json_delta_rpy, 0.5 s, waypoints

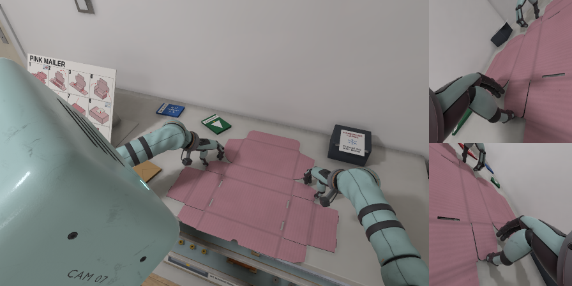R 647 -228 18, 13 11 -99, 75 63 17, 38, tips 12 13 105, 18 64 105, 3 64 105. L 649 104 17, 13 -10 -99, -75 64 -17, 38, tips 11 -13 105, 18 -64 105, 3 -64 105. Base. Camera 41 -171 691, 68 30 -67, 38 -92 -3

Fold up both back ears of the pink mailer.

{"right": {"position": {"x": 0.2, "y": 6.9, "z": 24.2}, "rotation": {"roll": 0.4, "pitch": 0.2, "yaw": -0.3}, "grip": 0.29, "thumb": {"thumb_x": 4.2, "thumb_y": 4.6, "thumb_z": -0.9}, "index": {"index_x": 0.0, "index_y": 0.0, "index_z": -0.7}, "middle": {"middle_x": 0.0, "middle_y": 0.3, "middle_z": -0.8}}, "left": {"position": {"x": -0.2, "y": -6.7, "z": 24.5}, "rotation": {"roll": -0.4, "pitch": -0.2, "yaw": 0.1}, "grip": 0.30, "thumb": {"thumb_x": 4.2, "thumb_y": -4.0, "thumb_z": 0.1}, "index": {"index_x": 0.0, "index_y": 0.0, "index_z": -0.7}, "middle": {"middle_x": 0.0, "middle_y": -0.3, "middle_z": -0.8}}, "base": {"forward": -0.4, "left": 0.0, "turn_left": -0.1}}
